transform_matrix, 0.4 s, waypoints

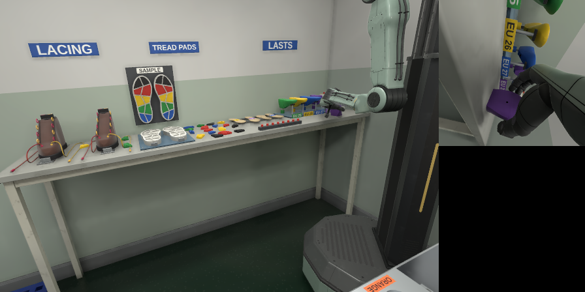R 154 -461 873, -61 -67 -42, 68 -71 15, 75, tips 19 9 149, 30 103 150, 8 103 150, -13 48 80. Base. Camera 292 1084 1111, 38 -87 -31, -92 -38 -7
matrix: 0.397 0.684 -0.612 0.154 0.196 -0.715 -0.671 -0.461 -0.896 0.147 -0.418 0.873; gripper: 0.075; thumb: 0.019 0.009 0.149; index: 0.030 0.103 0.150; middle: 0.008 0.103 0.150; ring: -0.013 0.048 0.080
base: 0.000 0.000 0.000

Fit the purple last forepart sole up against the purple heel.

matrix: 0.285 0.690 -0.665 0.155 0.096 -0.711 -0.697 -0.460 -0.954 0.135 -0.269 0.854; middle: 0.008 0.104 0.150
